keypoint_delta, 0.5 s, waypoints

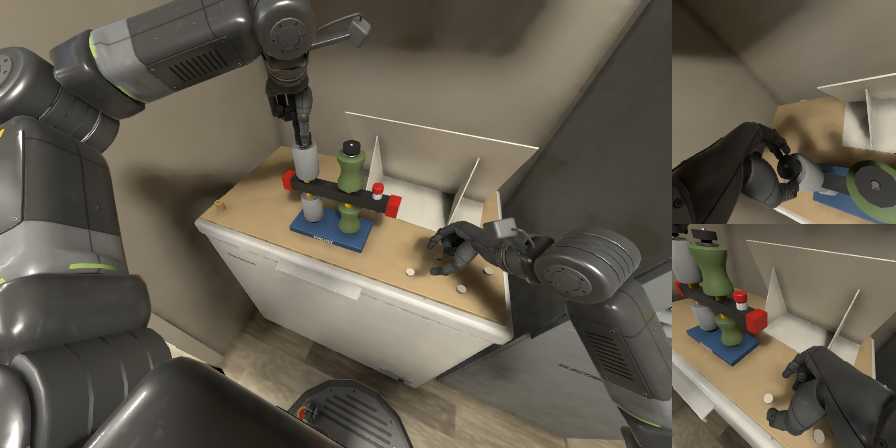R 196 397 267, -50 87 8, 15 0 99, 32, tips 16 15 124, 15 79 125, 6 43 74, -10 40 66, -22 39 59. L -75 215 458, 0 100 0, 25 0 -97, 38, tips 15 -21 124, 23 -74 126, 6 -74 126, -10 -40 64, -22 -39 59. Base. Head 23 44. Camera 1356, -2 74 68, 100 3 0

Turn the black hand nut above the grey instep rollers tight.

R499500500501500504500500495t501500500i500500500m500500500r500500500l500500500 L500501500497500509503500488t500495500i500507500m500506500r500500501l500500500 B500500500
